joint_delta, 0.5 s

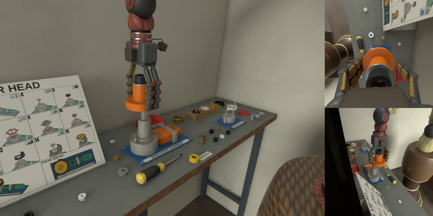R joints 9 11 27 92 1 50 -83, 586 -80 200, 0 1 -100, 96 -27 -1, 97. Torso joints 262. Camera 212 401 411, 49 -80 -36, -85 -53 3

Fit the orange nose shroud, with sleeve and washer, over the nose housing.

R526519497480494501478488
